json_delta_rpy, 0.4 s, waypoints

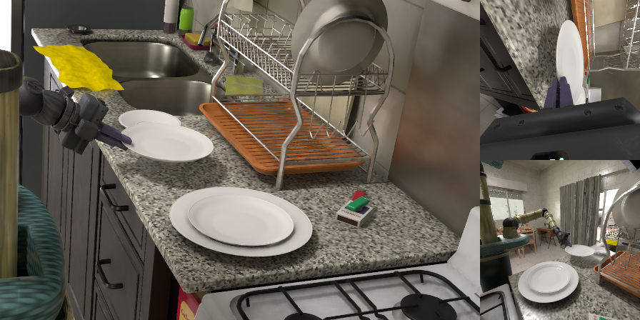R 389 -359 67, -4 -89 -46, -2 -45 89, 4. Camera -1090 86 719, 83 -40 -40, -38 -92 12

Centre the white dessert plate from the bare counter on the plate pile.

{"arm": {"position": {"x": -0.2, "y": 1.1, "z": 11.7}, "rotation": {"roll": -0.7, "pitch": 0.0, "yaw": -0.1}, "grip": 0.00}}
